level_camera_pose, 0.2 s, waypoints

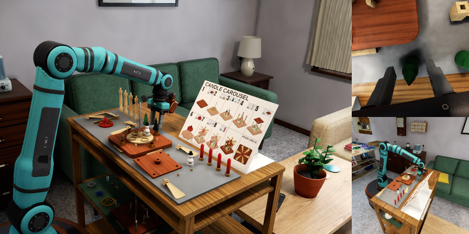R -74 636 1514, -10 99 -9, -69 0 72, 48. Base. Camera 675, 1 36 93, 100 -4 0
R482659628490599491431500572048 B500500500

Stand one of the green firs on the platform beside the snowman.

hold
